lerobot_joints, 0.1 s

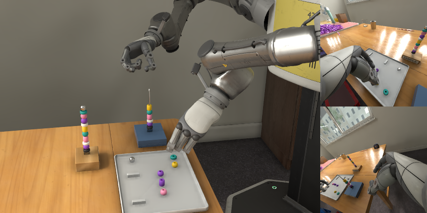R joints -32 89 -1 135 -9 -13 151, 471 -322 140, 33 78 -53, 92 -39 0, 15, tips 16 29 122, 18 73 123, 7 47 80, -11 44 71. L joints 94 44 -94 117 -135 76 -32, 590 34 72, 27 -40 -88, -84 -55 -1, 3, tips 17 -37 122, 19 -64 123, 7 -47 73, -11 -44 65. Torso joints 529. Base. Camera 1131 807 617, -50 -76 -42, -84 55 0
{"right_j1.pos": -32.2, "right_j2.pos": 89.0, "right_j3.pos": -0.7, "right_j4.pos": 135.5, "right_j5.pos": -8.6, "right_j6.pos": -13.3, "right_j7.pos": 151.5, "right_grip.pos": 15, "right_thumb_x.pos": 16.1, "right_thumb_y.pos": 28.6, "right_thumb_z.pos": 121.9, "right_index_x.pos": 17.9, "right_index_y.pos": 72.9, "right_index_z.pos": 123.1, "right_middle_x.pos": 6.6, "right_middle_y.pos": 47.1, "right_middle_z.pos": 80.2, "right_ring_x.pos": -10.9, "right_ring_y.pos": 43.5, "right_ring_z.pos": 71.1, "left_j1.pos": 94.3, "left_j2.pos": 43.7, "left_j3.pos": -94.1, "left_j4.pos": 116.7, "left_j5.pos": -135.3, "left_j6.pos": 76.2, "left_j7.pos": -32.2, "left_grip.pos": 3, "left_thumb_x.pos": 17.4, "left_thumb_y.pos": -36.5, "left_thumb_z.pos": 122.0, "left_index_x.pos": 19.1, "left_index_y.pos": -64.0, "left_index_z.pos": 123.0, "left_middle_x.pos": 6.7, "left_middle_y.pos": -47.0, "left_middle_z.pos": 72.9, "left_ring_x.pos": -10.9, "left_ring_y.pos": -43.9, "left_ring_z.pos": 64.6, "t1.pos": 529.4, "forward.pos": 0.0, "left.pos": 0.0, "turn_left.pos": 0.0}

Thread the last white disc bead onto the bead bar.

{"right_j1.pos": -32.2, "right_j2.pos": 89.1, "right_j3.pos": -0.6, "right_j4.pos": 135.5, "right_j5.pos": -8.6, "right_j6.pos": -13.3, "right_j7.pos": 151.5, "right_grip.pos": 15, "right_thumb_x.pos": 15.9, "right_thumb_y.pos": 28.4, "right_thumb_z.pos": 121.9, "right_index_x.pos": 17.8, "right_index_y.pos": 73.0, "right_index_z.pos": 123.1, "right_middle_x.pos": 6.6, "right_middle_y.pos": 47.2, "right_middle_z.pos": 80.3, "right_ring_x.pos": -10.9, "right_ring_y.pos": 43.5, "right_ring_z.pos": 71.2, "left_j1.pos": 98.1, "left_j2.pos": 41.5, "left_j3.pos": -92.1, "left_j4.pos": 116.5, "left_j5.pos": -131.5, "left_j6.pos": 73.4, "left_j7.pos": -36.3, "left_grip.pos": 0, "left_thumb_x.pos": 17.3, "left_thumb_y.pos": -39.4, "left_thumb_z.pos": 120.9, "left_index_x.pos": 19.2, "left_index_y.pos": -62.7, "left_index_z.pos": 123.3, "left_middle_x.pos": 6.6, "left_middle_y.pos": -46.9, "left_middle_z.pos": 72.5, "left_ring_x.pos": -10.9, "left_ring_y.pos": -44.7, "left_ring_z.pos": 64.2, "t1.pos": 529.0, "forward.pos": 0.0, "left.pos": 0.0, "turn_left.pos": 0.0}
